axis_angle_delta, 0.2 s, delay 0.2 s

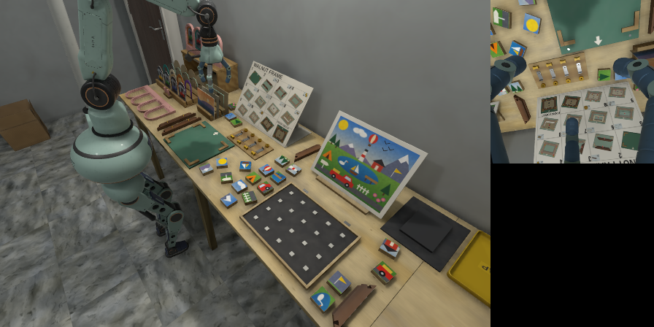R 386 -183 332, -3 -1 -100, 60 80 -2, 104, tips 0 -64 147, 51 29 147, -51 29 147. Base. Camera -24 -1102 805, 37 63 -69, 84 -53 -4

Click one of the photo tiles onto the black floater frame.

position: 7.2 7.8 -0.7; rotation: -0.02 0.02 -1.00 32.0; gripper: 7.4; thumb: 0.0 1.3 0.0; index: -1.5 -0.8 0.0; middle: 1.5 -0.8 0.0
base: 0.0 0.0 0.0
